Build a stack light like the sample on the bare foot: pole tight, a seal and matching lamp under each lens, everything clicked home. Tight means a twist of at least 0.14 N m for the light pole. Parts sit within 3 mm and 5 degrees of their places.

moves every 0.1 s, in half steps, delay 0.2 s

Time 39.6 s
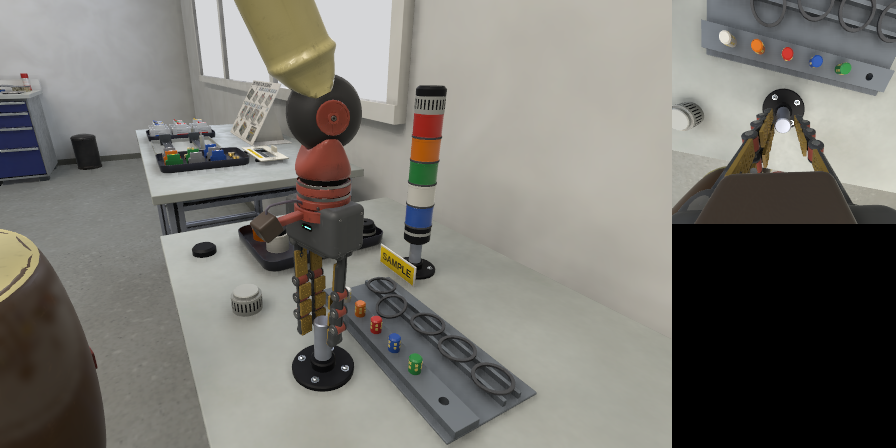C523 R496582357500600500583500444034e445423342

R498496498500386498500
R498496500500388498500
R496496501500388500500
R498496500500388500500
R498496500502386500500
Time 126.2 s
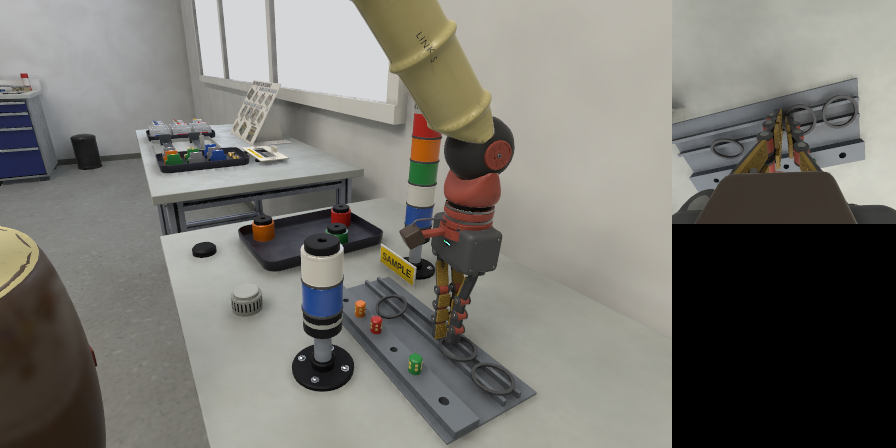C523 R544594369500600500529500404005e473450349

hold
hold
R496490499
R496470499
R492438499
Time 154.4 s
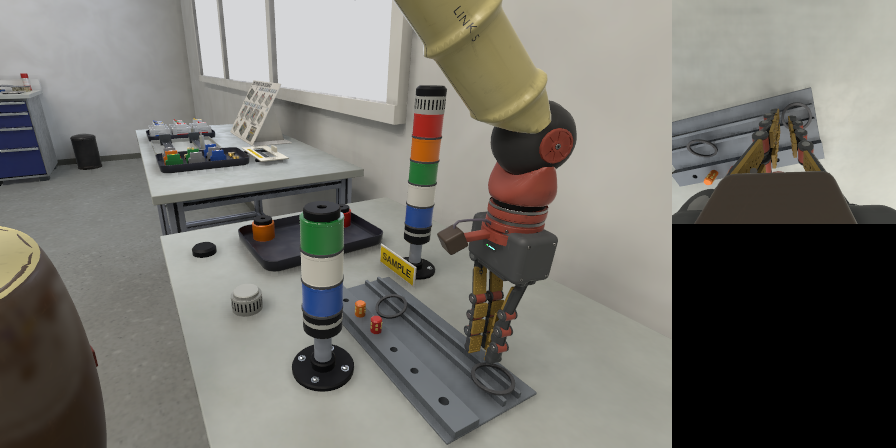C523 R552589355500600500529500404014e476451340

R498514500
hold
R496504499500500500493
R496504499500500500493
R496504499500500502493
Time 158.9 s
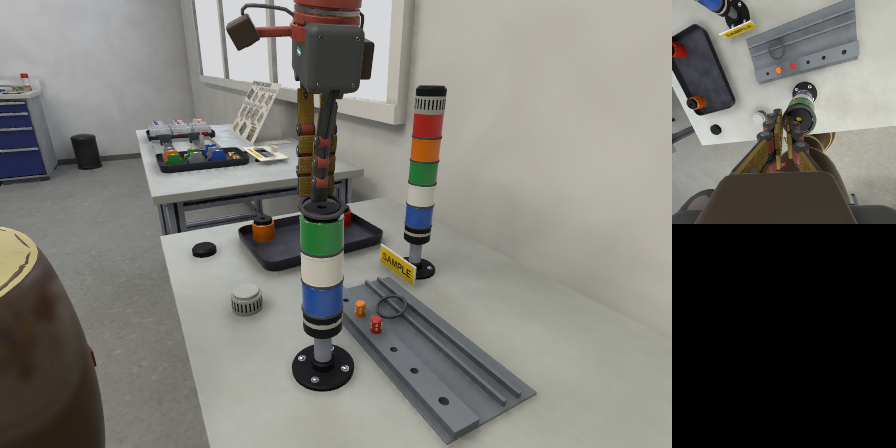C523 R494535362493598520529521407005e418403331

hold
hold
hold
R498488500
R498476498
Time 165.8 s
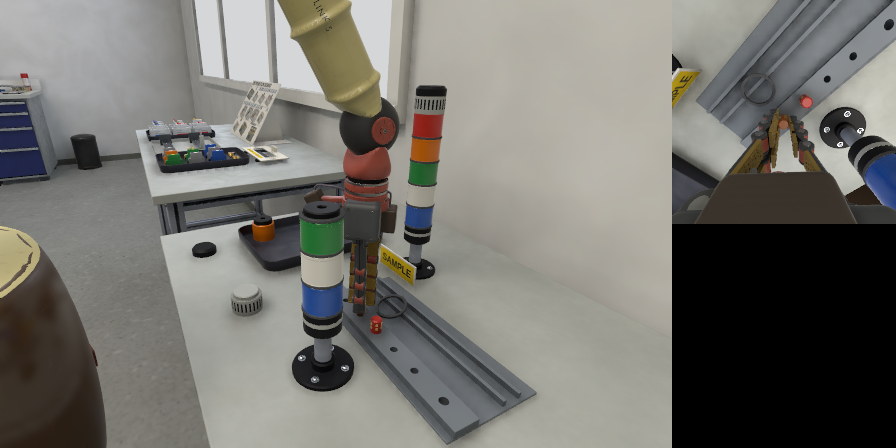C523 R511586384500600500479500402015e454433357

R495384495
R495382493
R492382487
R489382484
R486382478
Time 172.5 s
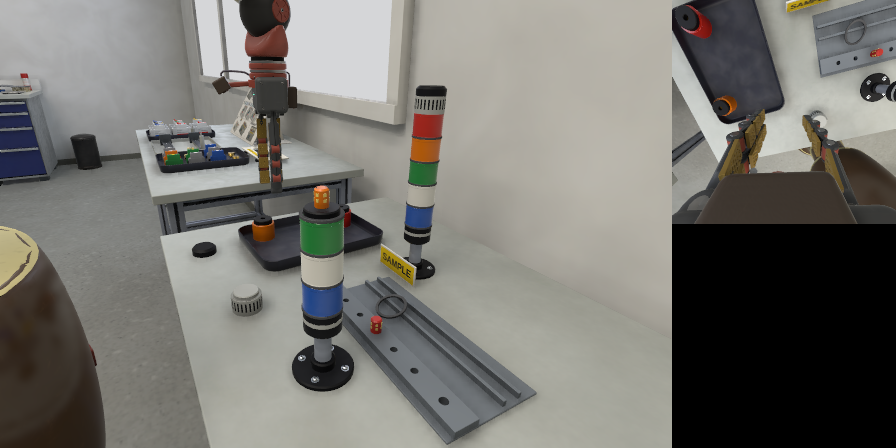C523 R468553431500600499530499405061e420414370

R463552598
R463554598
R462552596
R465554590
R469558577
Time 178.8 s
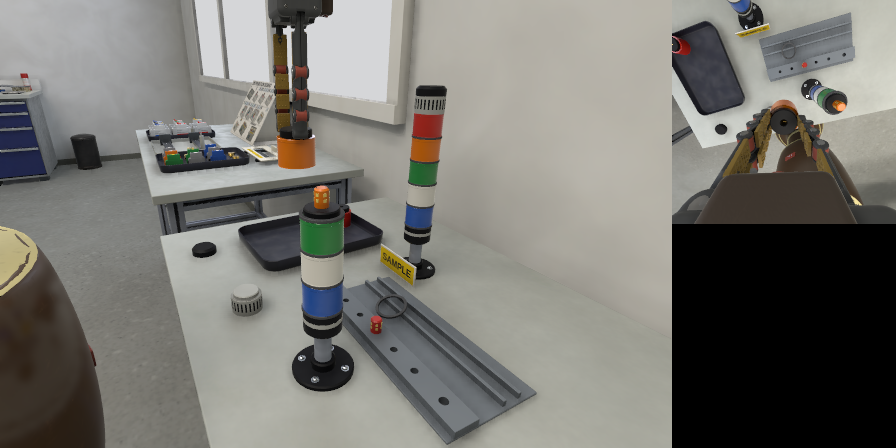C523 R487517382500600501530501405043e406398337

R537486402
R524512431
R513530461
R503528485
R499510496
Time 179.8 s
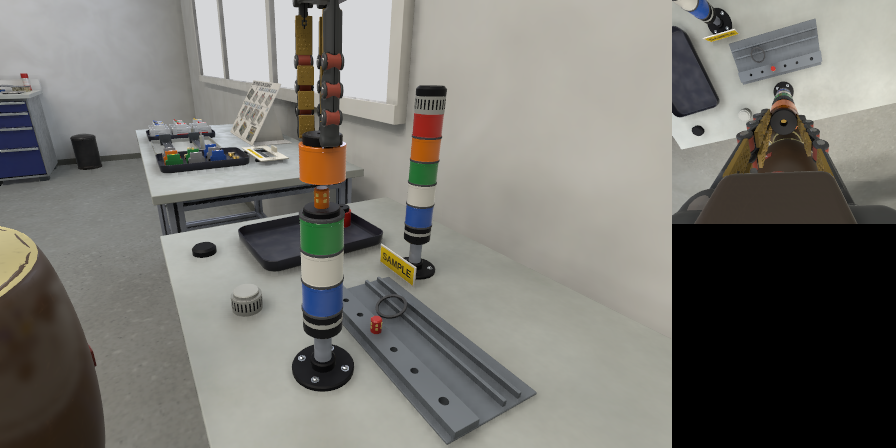C523 R496515357500600499530500405043e408398331

R496496501
hold
R496496501
hold
hold
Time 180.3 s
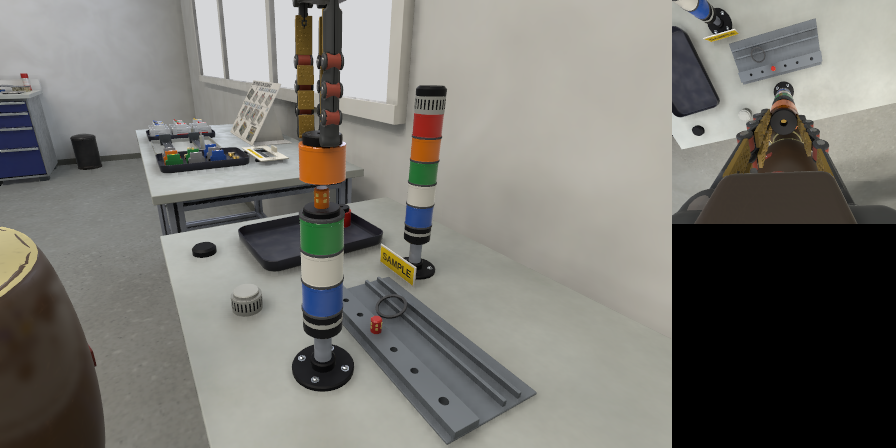C523 R496515357500600500530500405043e408398331

R498516498
R496536499
R496546499
R496540501
R496532499
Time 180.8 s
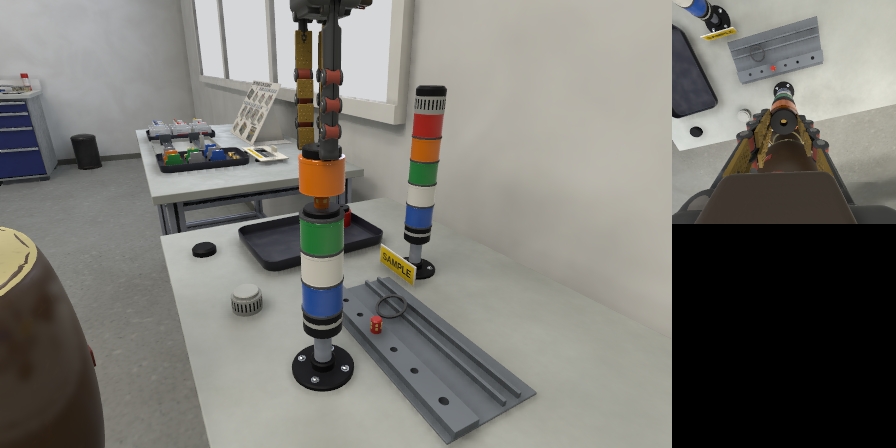C523 R496520357500600500530500405043e409399332

R496526499
R498524498
R496528499
R496530499
hold
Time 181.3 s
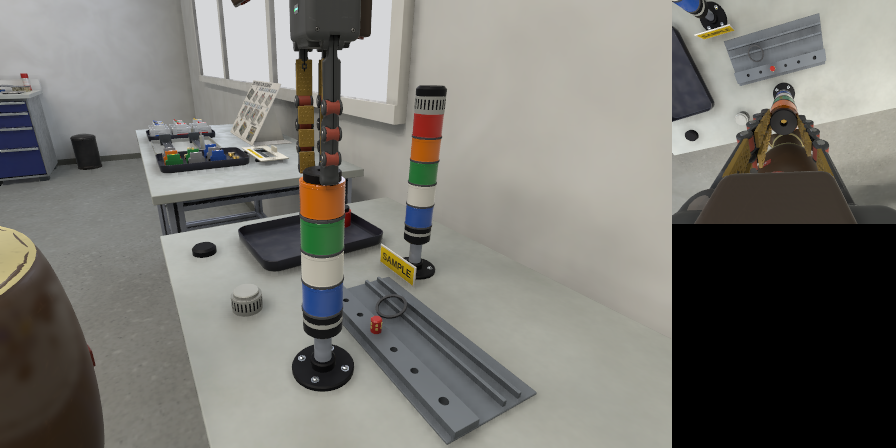C523 R496526357500600500530500405043e413400333

hold
R496508499
R496496499
R498492498
hold
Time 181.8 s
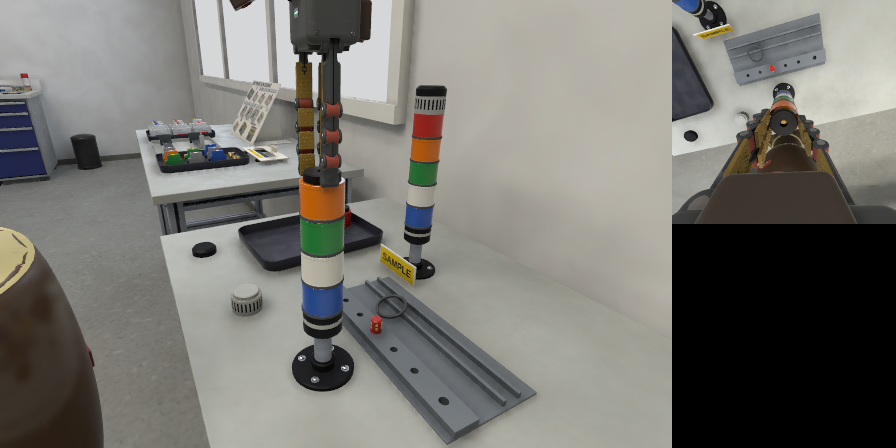C523 R496526357500600499530499405043e413400333

hold
hold
R496492501500500500510
R498492500500500500509
hold
hold
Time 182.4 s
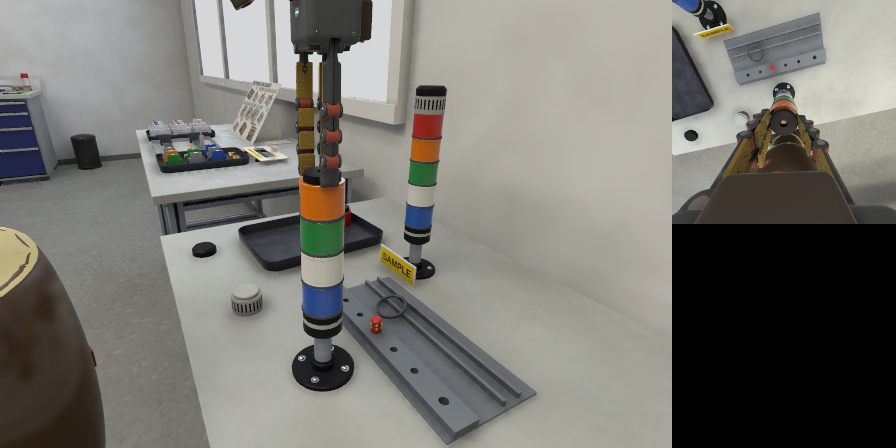C523 R496526357500600499530500405043e412400333

hold
hold
hold
hold
R496486501
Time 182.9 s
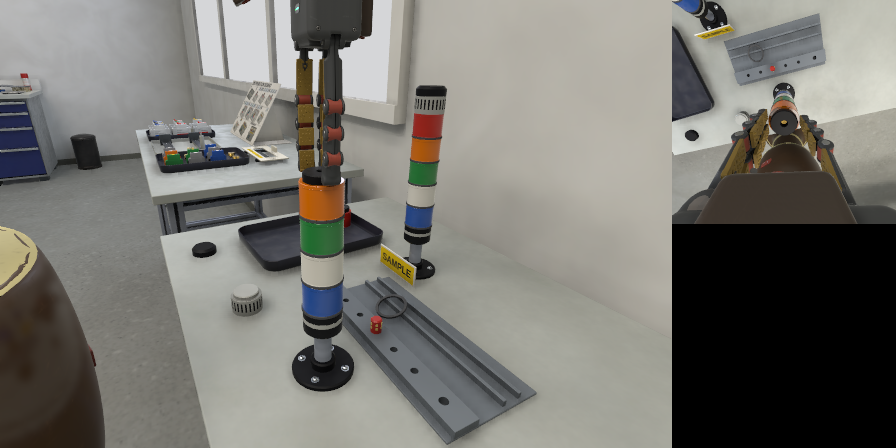C523 R496526357500600500530500405052e412400333

R498462502
R512454524503500495462
R533468557506500491500
R547506583508500486500
R554540588507500484500
R549568581509500484500
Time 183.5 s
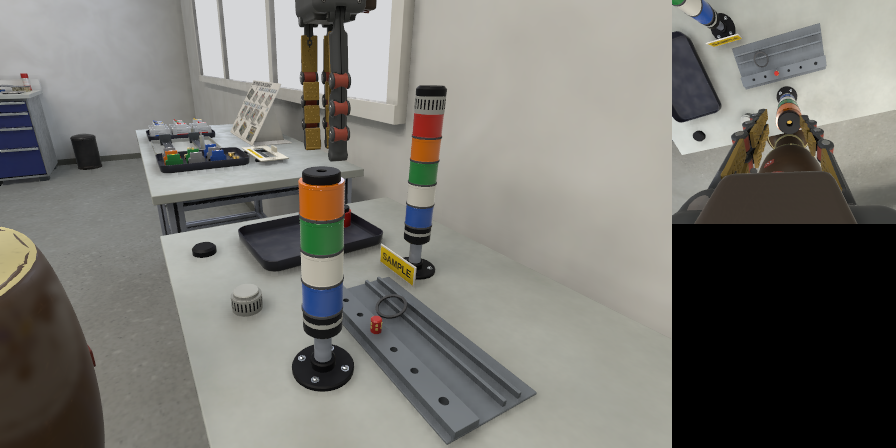C523 R500519365504600502530501405052e413400335

R541582570509500484500
R536590563509500484500
R530598556509500484500
R527602550509500484500
R524604540509500484500
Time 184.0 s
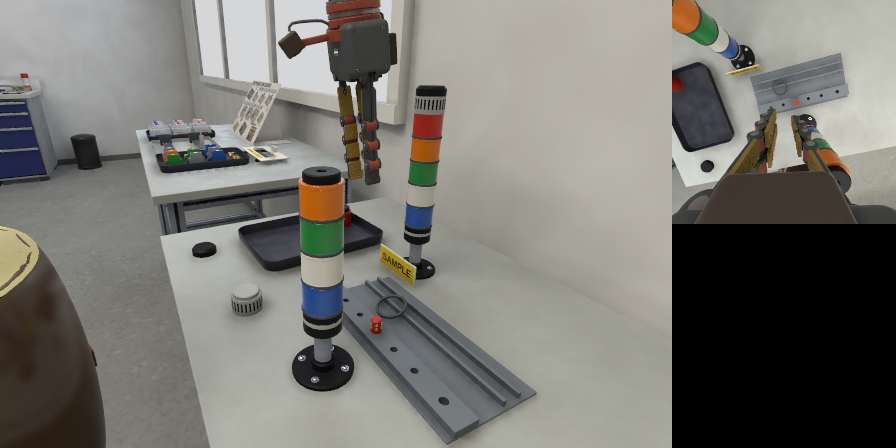C523 R512538384516598508530503405015e427408344

R518600531508500486500
R512590522506500491500
R509582517
R506580511
R503582508
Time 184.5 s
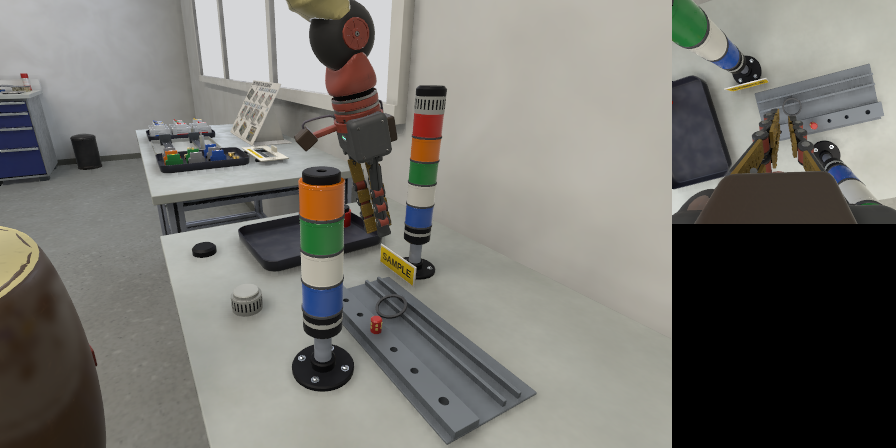C523 R518561393524596513530505405014e437418351

R501582506
R499576504
R498566500
R498546498
R498522498
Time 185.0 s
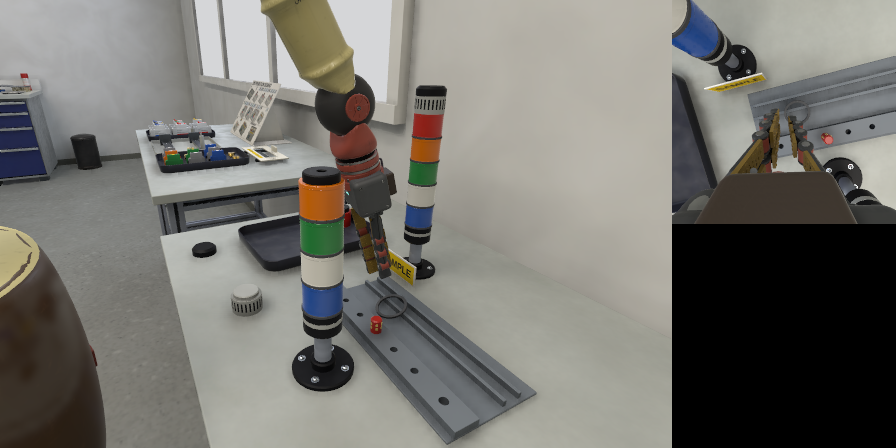C523 R520583395525596514530506405014e449432358

R498502498
R496496499500500498500
hold
hold
R500504498498490498500
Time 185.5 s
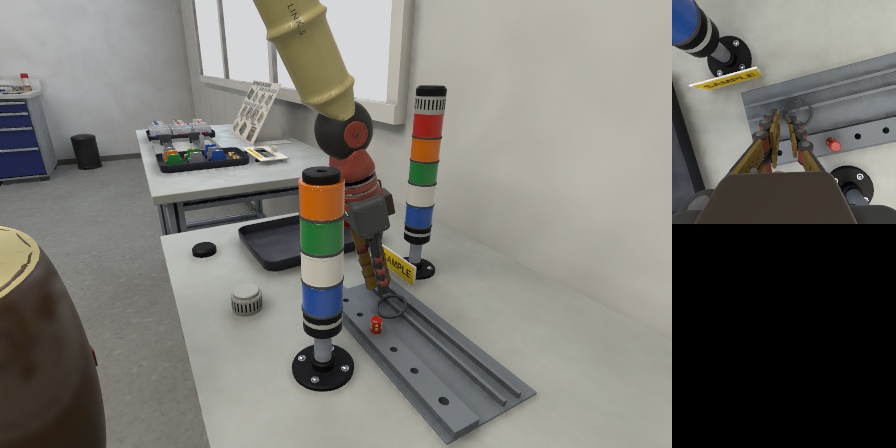C523 R520588395525596514530506405014e451434359

R500512498497480494500
R500518498495474493500
R502520500495474493500
R502520502495482495500
R502522502497490496500
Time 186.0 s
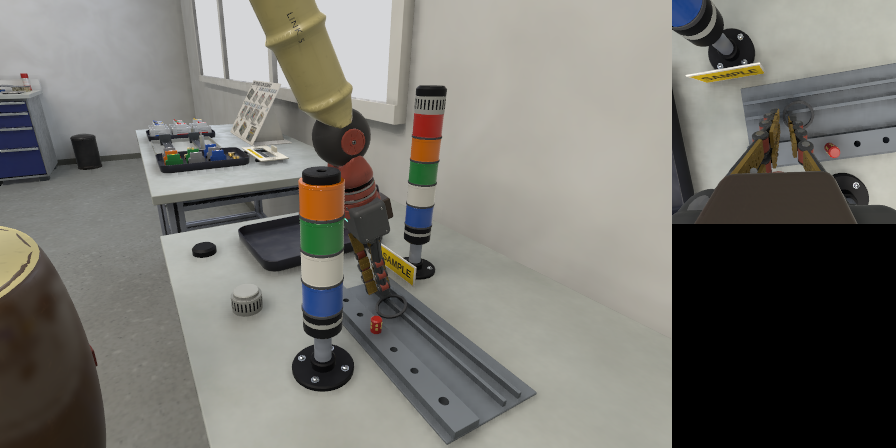C523 R520591395527595514540503409014e452436359

R502512502500496498500
hold
R500502500500500500493
R500502500500500500493
R500502500500500500493
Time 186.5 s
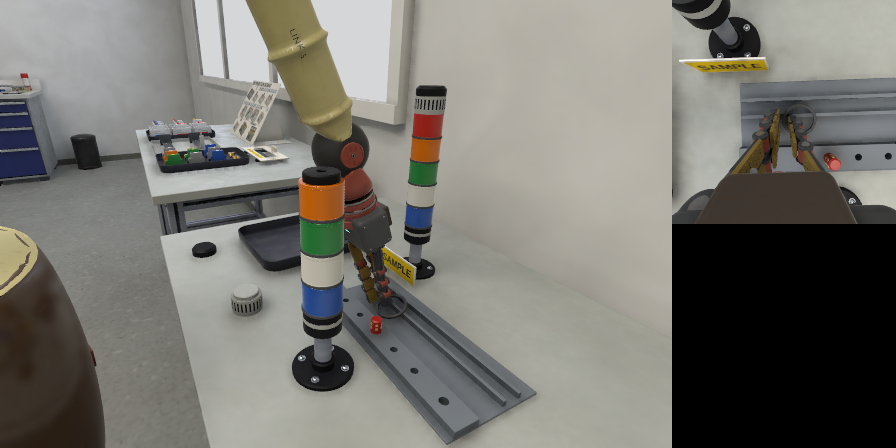C523 R520594396528595515549499413014e454439360

hold
hold
R502502498500500500488
hold
hold
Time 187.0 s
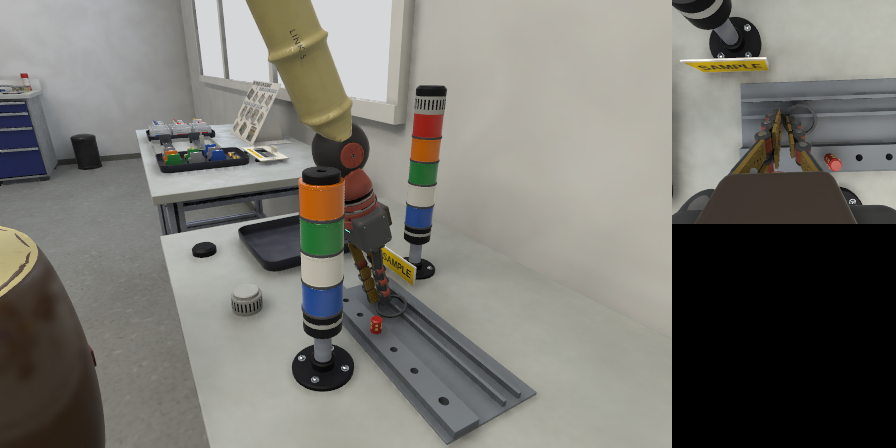C523 R520594396528595515549499413005e454439360

R500502498
hold
hold
hold
R500488498
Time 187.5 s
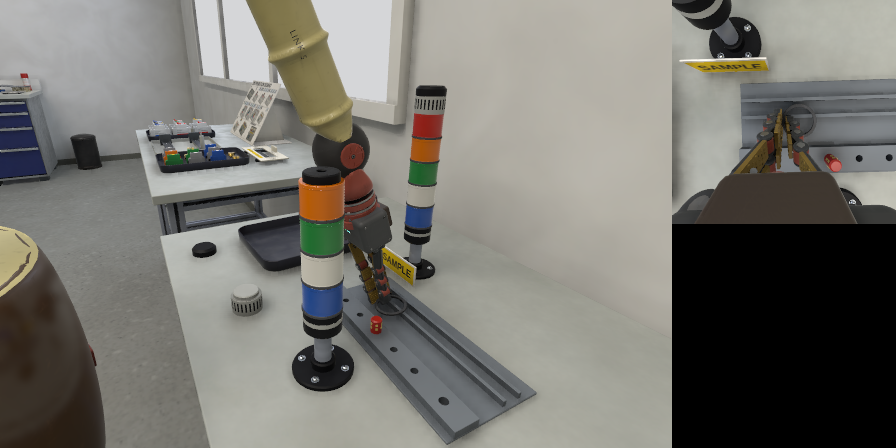C523 R521594396528595515549499413004e454439360

R500466498
R499432496
R495402495
R493386493
R490382492
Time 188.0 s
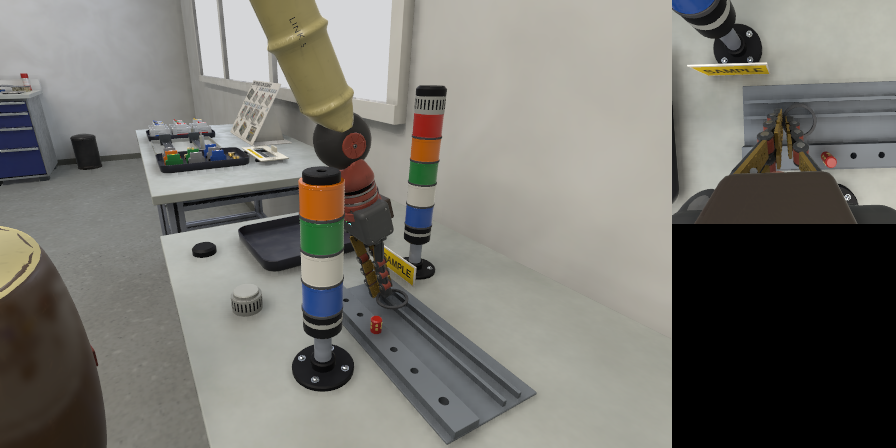C523 R521586395528595515549499413004e448432357

R490382488
R487382484500502502500
R484382479501504506500
R479384475502506514500
R474386468504508522500
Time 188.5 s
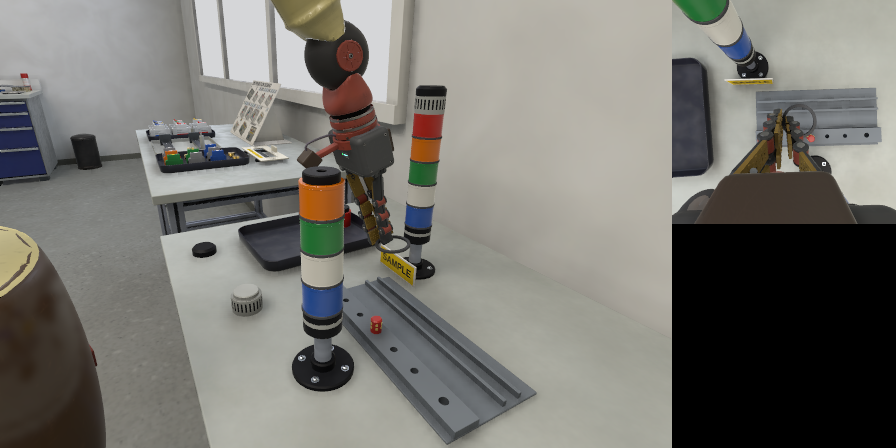C523 R518558393528595515548500413004e433415348

R469390463504510524500
R466394455504510522500
R459398451504508520500
R453404443504508522500
R446412437504508522500
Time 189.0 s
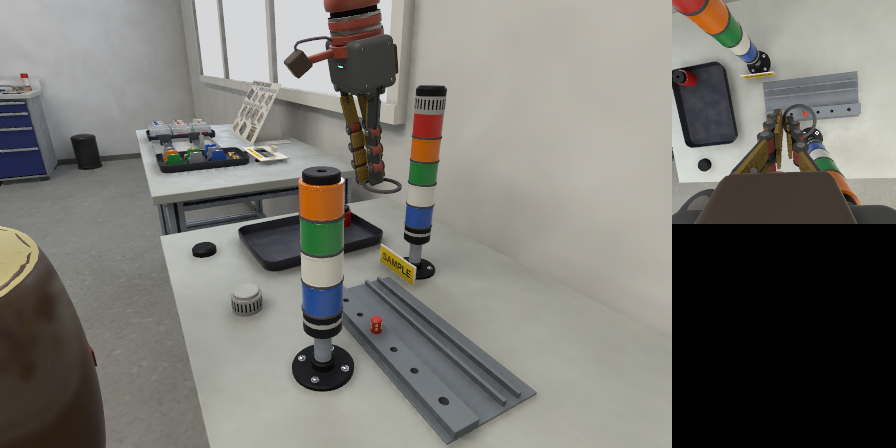C523 R511531383514597517541510409004e420404338

R442432427502510524500
R437458420503510526500
R445490431502510522500
R464520456501506514500
R480532479
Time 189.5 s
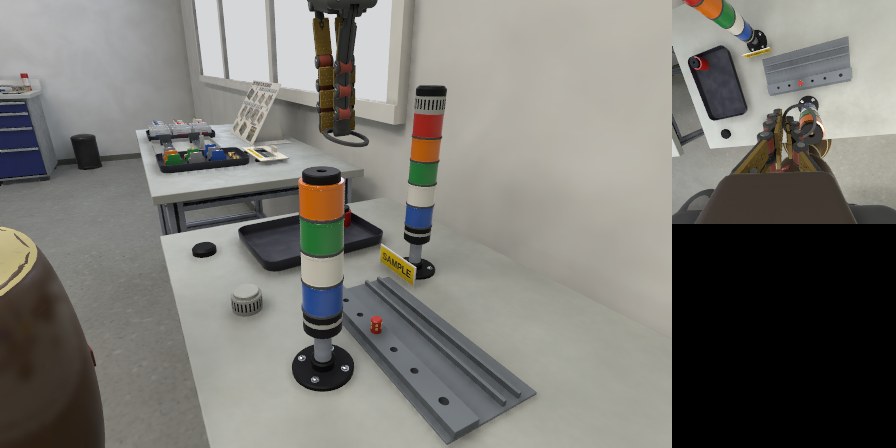C523 R499515368500598520532519407004e410399331

hold
hold
hold
R494496499500500500500
hold
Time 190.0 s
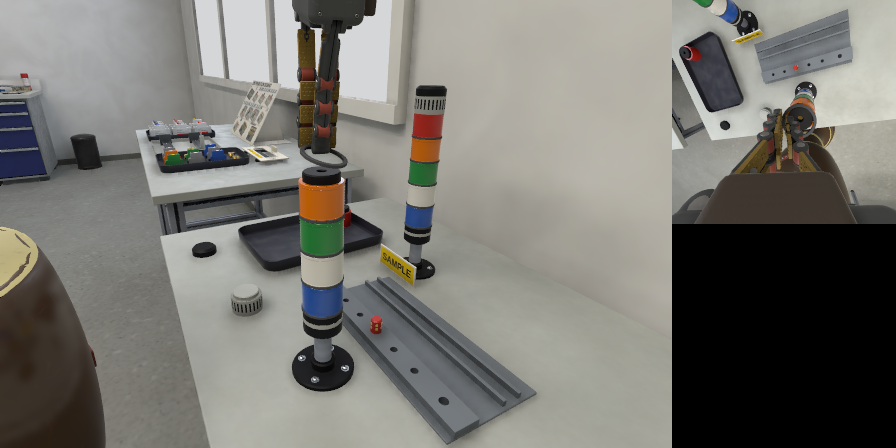C523 R495520362494598520529521407004e411399330

hold
hold
hold
hold
R493506497
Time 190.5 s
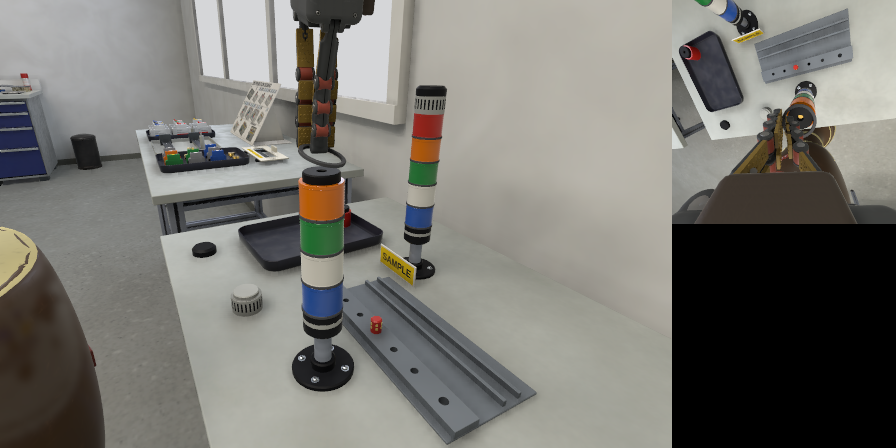C523 R494520362494598520529521407004e411399330

R491516496
R491520497
R494514501500500500510
R494508503500500500508
hold
hold
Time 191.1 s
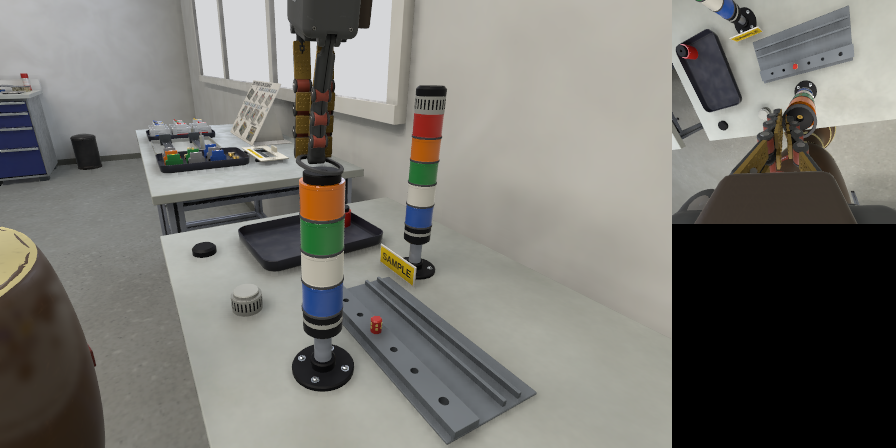C523 R494523362494598520529521406004e412400330

hold
hold
R498496498
R498486498
R498476498
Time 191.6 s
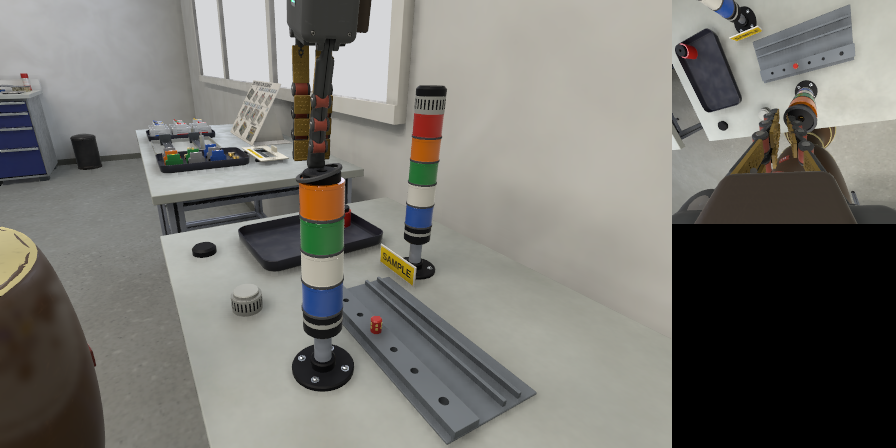C523 R493524362494598520529521406014e412400330

R498470498
R498472498
R498480500
hold
R498496500
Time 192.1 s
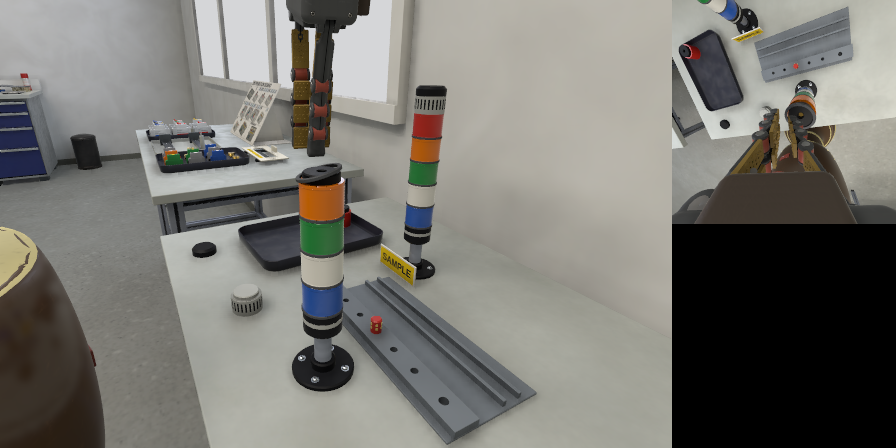C523 R493519362494598520529521406014e409399329

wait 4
R498496498
hold
hold
hold
R496496499500500500522
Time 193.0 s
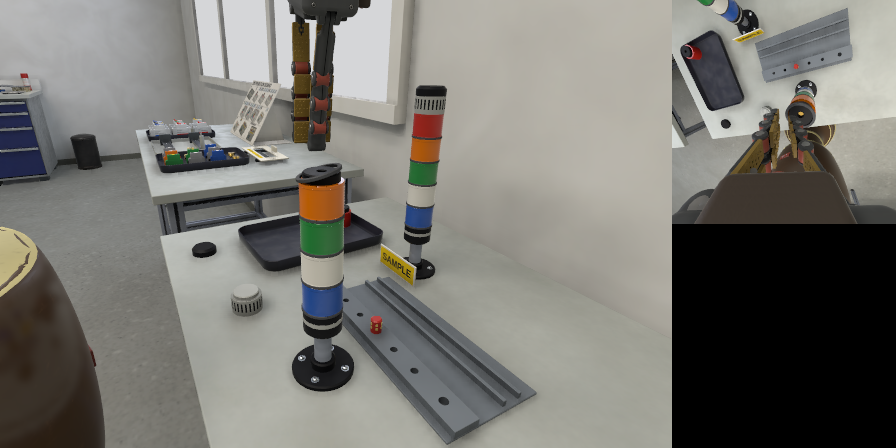C523 R494518362494598520529521406014e409399329

hold
hold
hold
hold
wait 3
R500500500493500497500
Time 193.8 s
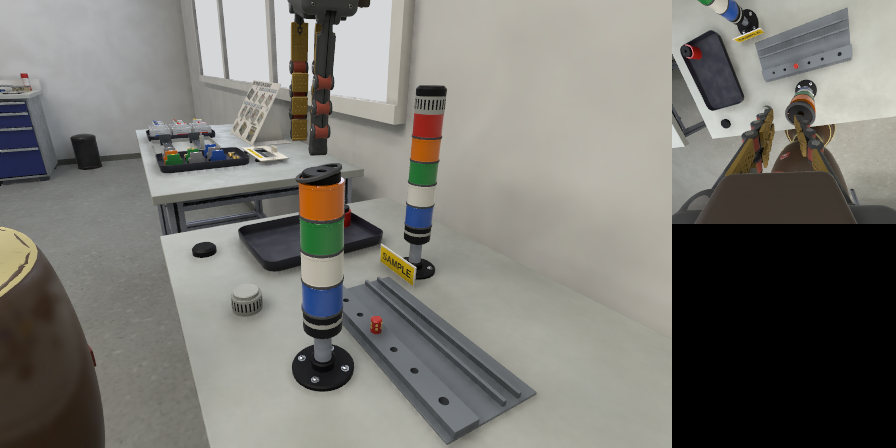C523 R493518362494598520529521406036e409399329

R504506501481500493500
R509512503472500491500
R509514503472500491500
R508516501479500494500
R504516499
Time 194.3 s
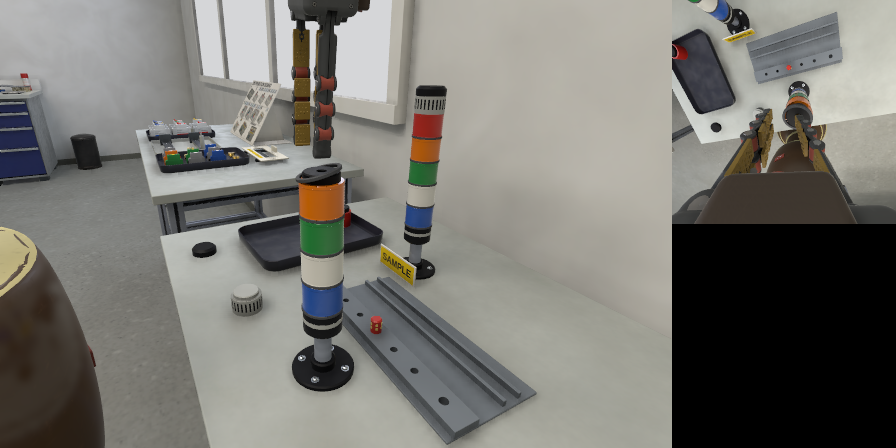C523 R495520362498600507529507405036e410399332

R504514497
R508506497
R509500496
hold
R498494500
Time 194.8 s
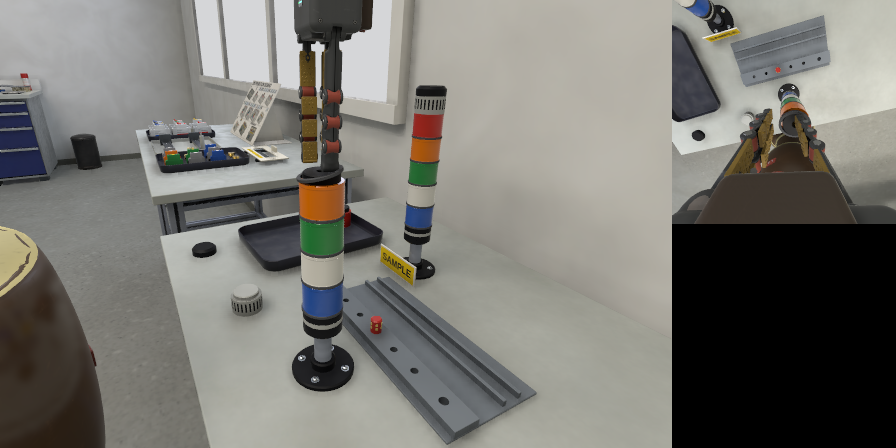C523 R497524362500600500529500404036e413400334

R494486501
R492476499
R494470499
R496474499
R498484500
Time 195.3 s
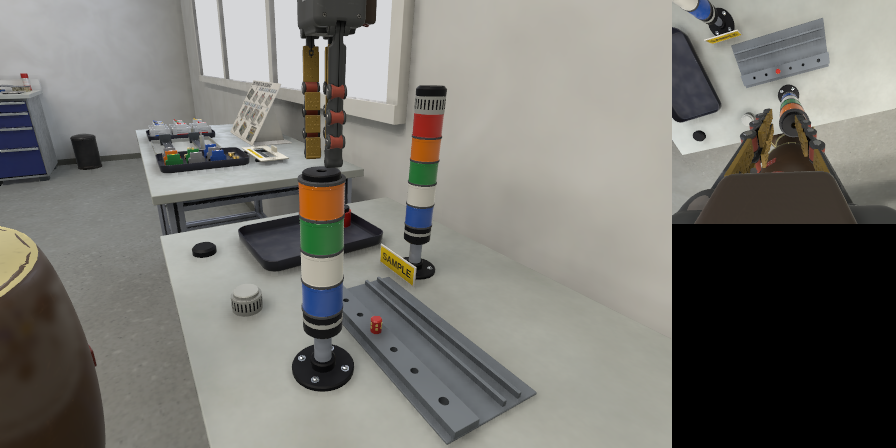C523 R497522362500600500529500404036e412400333

hold
hold
hold
R499482504
R500468510500506500494
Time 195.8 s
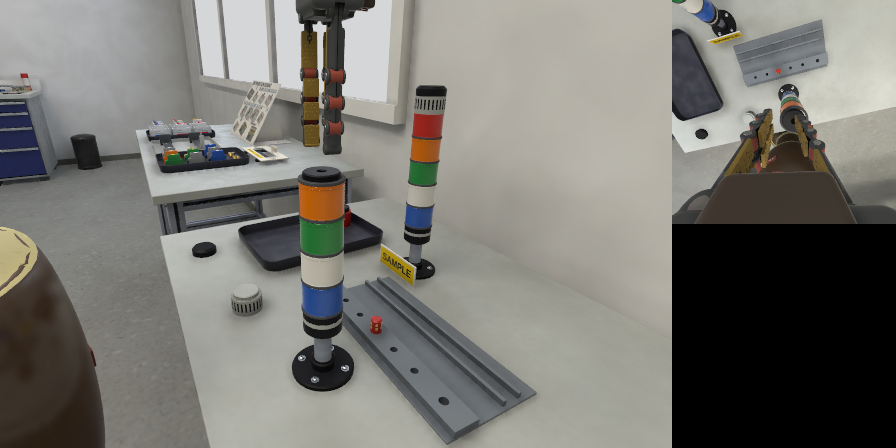C523 R497519362500600500529500404036e411399333

R501470514500518500500
R500486512500530500500
R500498512500538500500
R502502514500540500500
R503504518500540500500
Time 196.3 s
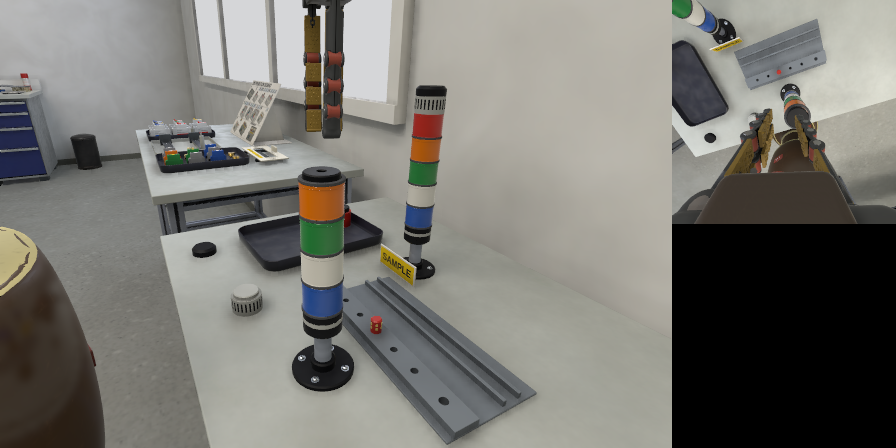C523 R497515365500600500518500402035e410398333

R502508520500540500500
R502510520500540500500
R503510518500540500500
R505508517500540498500
R505510517500538498500
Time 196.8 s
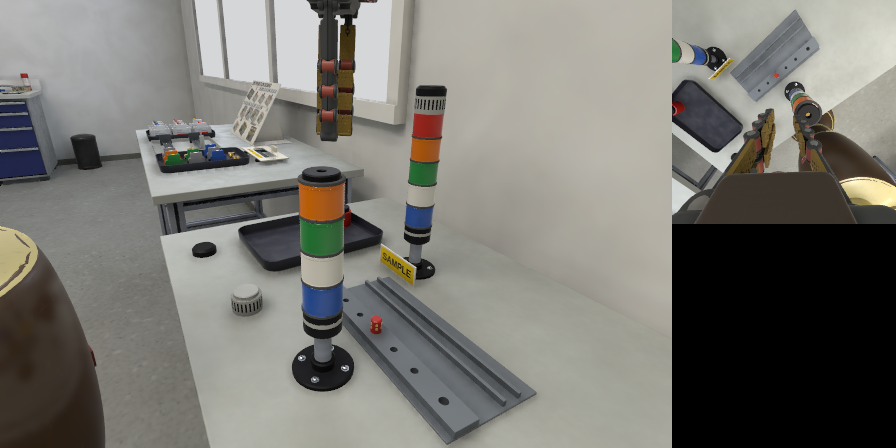C523 R499517369499600500483500401030e413399335

R505510515500538500500
R506510513500540500500
R508508511502540500500
R508508511502540498500
R508508509500538500500
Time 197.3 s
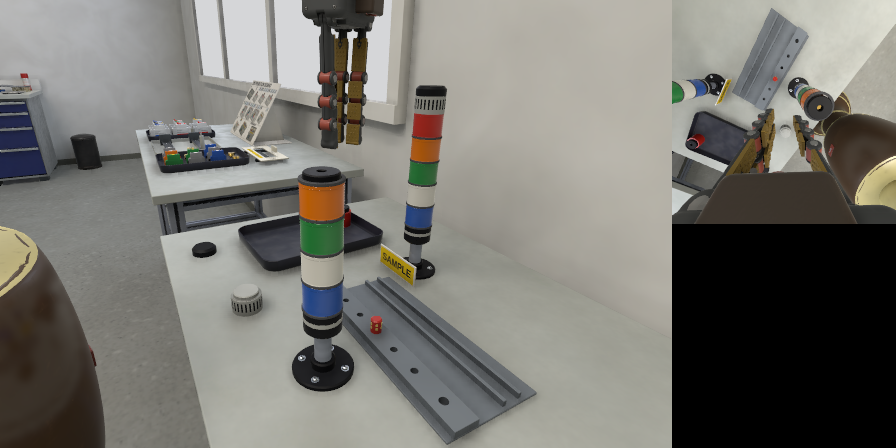C523 R501520374499600499448499415030e417401338

R507508507500538500500
R509510504500540500500
R509508503500540498500
R511508502500540500500
R511508502500538500500
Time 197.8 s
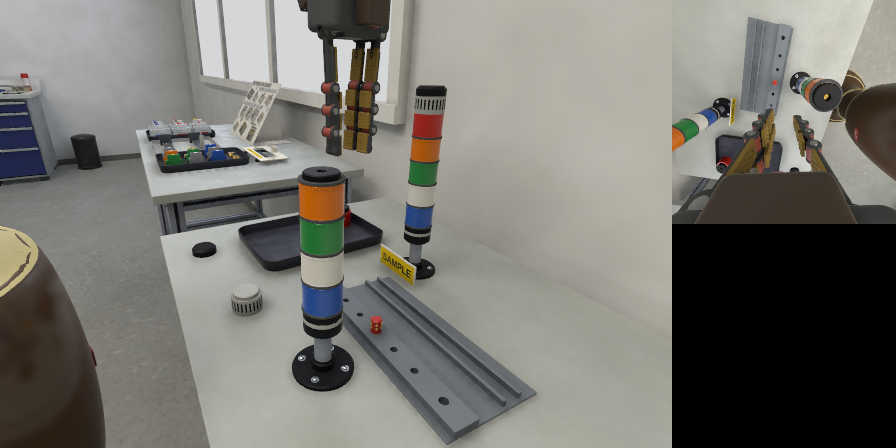C523 R504523376500600500422500437030e420403340

R512508500500538500500
R512508498500540498500
R511506496500540498500
R511506496500540500500
R509504496500538500500
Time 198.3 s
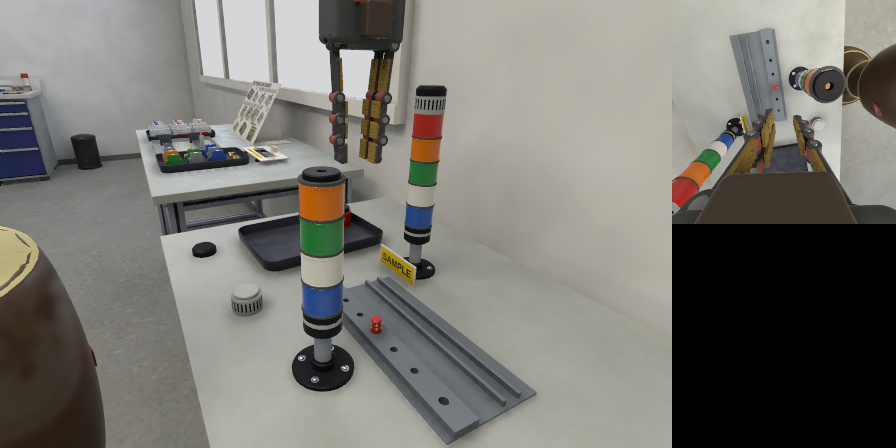C523 R507526376500600500405500468030e424404341

R506504497500540500500
R504502497500540498500
R502502498500540498500
R502502498500538500500
R502504498500538500500
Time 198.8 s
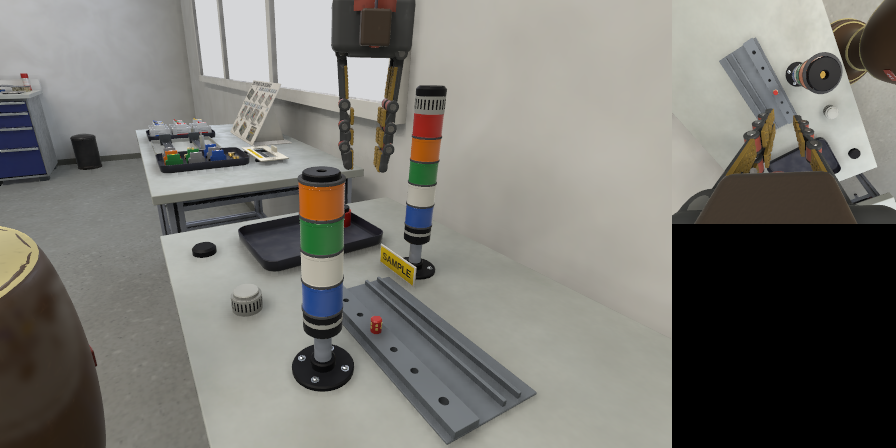C523 R510528375500600500400500502030e426405341

R504506497500536500500
R506514497500532500500
R511534494500520500500
R515554491
R515570491
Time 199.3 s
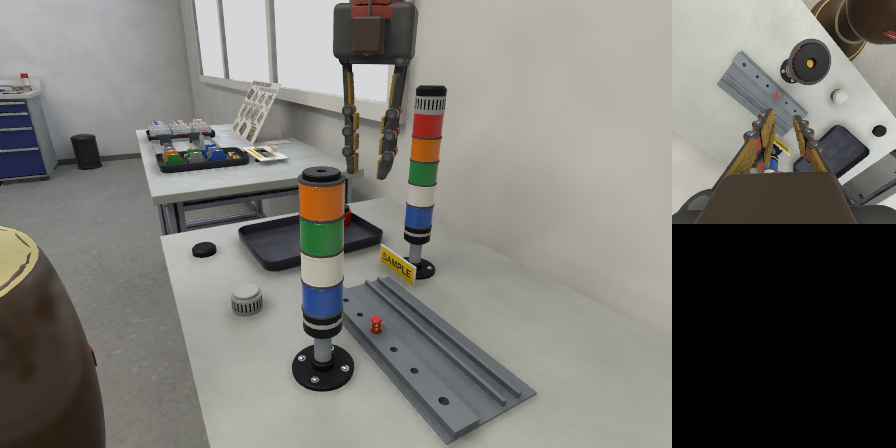C523 R511530375500600500405499530030e428406341

R513574494500500498500
R508576497
R504576497
R502576498
R501578496
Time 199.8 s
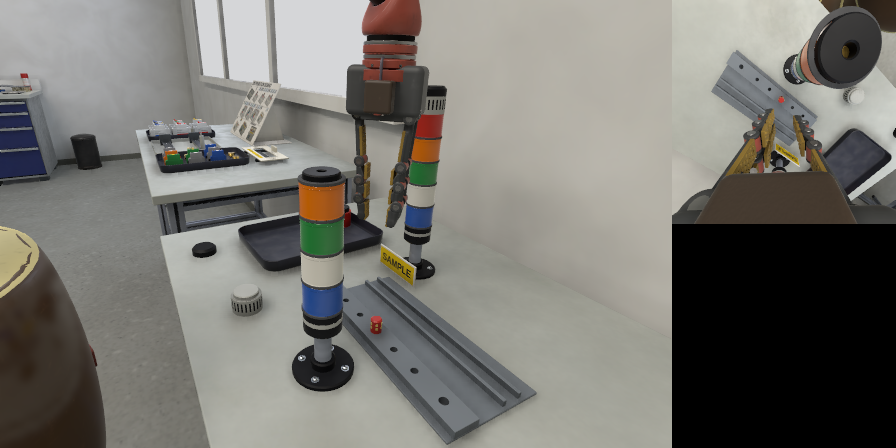C523 R515547373499600500406499533030e438414344

R502578498
R500578498
R498578498
R498574498
R498568498
